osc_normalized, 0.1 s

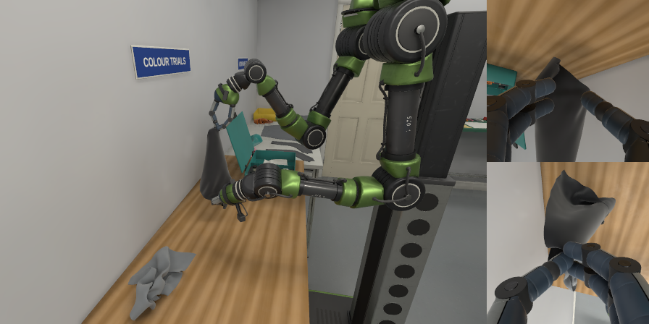R 568 -7 1258, 28 12 -95, -95 -10 -29, 0, tips 0 -3 146, 12 4 147, -12 6 147. L 499 162 1040, 40 -65 -65, 85 52 0, 26, tips 0 22 146, 12 -21 147, -12 -21 147. Base. Camera 290 879 1494, 19 -90 -38, -98 -20 0

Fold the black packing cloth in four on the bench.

[0.049, -0.025, -0.014, -0.003, -0.012, -0.015, 0.99, 0.000, 0.000, 0.000, 0.000, 0.000, 0.000, 0.000, 0.000, 0.000, 0.013, 0.037, 0.004, 0.051, 0.028, -0.001, 0.59, 0.000, 0.000, 0.000, 0.000, 0.000, 0.000, 0.000, 0.000, 0.000, 0.000, 0.000, 0.000]
